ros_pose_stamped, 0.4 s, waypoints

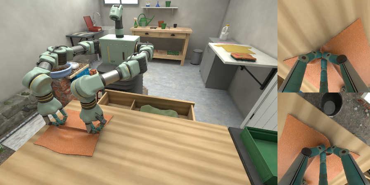R 666 -114 867, 3 0 -100, -100 -4 -3, 5, tips 0 -3 146, 3 14 145, -14 5 142. L 657 90 867, 3 -1 -100, 100 4 3, 5, tips 0 5 146, 8 -8 146, -13 -7 142. Base. Camera 994 381 1358, -80 -19 -57, -24 97 1
right_pose: {position: {x: 0.6655, y: -0.1139, z: 0.8671}, orientation: {x: -0.722, y: 0.691, z: -0.010, w: 0.009}}
right_gripper: {position: 0.0050}
right_thumb: {thumb_x: 0.0000, thumb_y: -0.0028, thumb_z: 0.1455}
right_index: {index_x: 0.0035, index_y: 0.0137, index_z: 0.1454}
right_middle: {middle_x: -0.0136, middle_y: 0.0052, middle_z: 0.1425}
left_pose: {position: {x: 0.6573, y: 0.0903, z: 0.8674}, orientation: {x: 0.692, y: 0.722, z: 0.008, w: 0.012}}
left_gripper: {position: 0.0052}
left_thumb: {thumb_x: 0.0000, thumb_y: 0.0051, thumb_z: 0.1462}
left_index: {index_x: 0.0085, index_y: -0.0082, index_z: 0.1460}
left_middle: {middle_x: -0.0133, middle_y: -0.0070, middle_z: 0.1424}
base: {forward: 0.0000, left: 0.0000, turn_left: 0.000}

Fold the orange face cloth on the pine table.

right_pose: {position: {x: 0.6669, y: -0.1102, z: 0.9006}, orientation: {x: -0.719, y: 0.694, z: -0.034, w: 0.030}}
right_gripper: {position: 0.0349}
right_thumb: {thumb_x: 0.0000, thumb_y: 0.0261, thumb_z: 0.1226}
right_index: {index_x: -0.0273, index_y: -0.0157, index_z: 0.1109}
right_middle: {middle_x: 0.0163, middle_y: -0.0088, middle_z: 0.1195}
left_pose: {position: {x: 0.6595, y: 0.0896, z: 0.9009}, orientation: {x: 0.690, y: 0.723, z: 0.032, w: 0.030}}
left_gripper: {position: 0.0319}
left_thumb: {thumb_x: 0.0000, thumb_y: -0.0261, thumb_z: 0.1222}
left_index: {index_x: -0.0264, index_y: 0.0150, index_z: 0.1120}
left_middle: {middle_x: 0.0143, middle_y: 0.0081, middle_z: 0.1204}
base: {forward: -0.0002, left: 0.0003, turn_left: 0.000}
